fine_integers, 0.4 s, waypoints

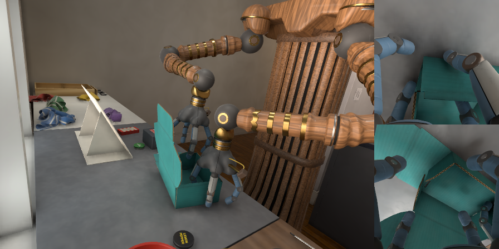R 566 -67 975, 13 -5 -99, 42 91 1, 135, tips 0 -77 179, 77 0 179, 0 77 179, -77 0 179. L 594 146 884, 5 0 -100, 74 67 4, 71, tips 0 30 186, 60 -1 175, 8 -61 175, -39 -3 180. Base. Camera 1061 598 1323, -57 -77 -29, -82 56 11
56623,-6657,97474,6421,29370,-363,13483,0,-7719,17913,7710,-41,17917,4,7724,17943,-7708,22,17869,59380,14650,88364,12628,28218,321,7128,0,3037,18602,6003,-104,17522,804,-6051,17514,-3854,-256,17992,0,0,0

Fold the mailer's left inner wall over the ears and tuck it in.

56772,-6667,94633,6504,29356,-209,13559,0,-7750,17913,7755,-41,17916,13,7769,17942,-7744,22,17939,59385,14613,88337,12543,28236,323,6781,0,2718,18477,6041,-103,17529,815,-6013,17507,-3233,170,17770,7,11,10
